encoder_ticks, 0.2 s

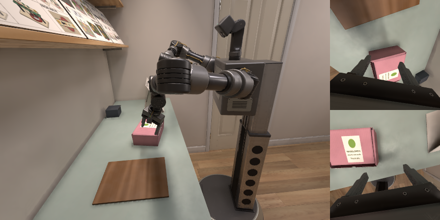R joints 116 11 -110 104 -70 17 -8, 505 -78 202, 8 1 -100, 19 -98 1, 99. L joints 110 46 -116 124 -55 -11 58, 515 236 143, 34 -23 -91, 89 -24 39, 77. Torso joints 752. Base. Camera 292 963 552, 16 -91 -37, -99 -16 -5
3372,2169,801,3237,1257,2238,1959,99,3296,2568,731,3458,1421,1921,2710,77,752,0,0,2048

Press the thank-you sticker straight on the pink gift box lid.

done
